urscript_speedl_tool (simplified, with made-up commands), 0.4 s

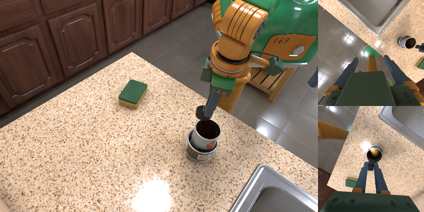R 150 401 344, 3 100 9, -24 10 -96, 17. L 393 303 352, 0 100 0, -100 0 -7, 80. Camera 1486, 6 76 65, 100 -8 0

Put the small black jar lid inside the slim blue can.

right: speedl(in_tool([0.030, 0.021, 0.029, -0.16, 0.11, -0.66]), a=5)
right: rq_move(212)
left: speedl(in_tool([0.000, 0.000, 0.000, 0.00, 0.00, 0.00]), a=5)
left: rq_move(0)
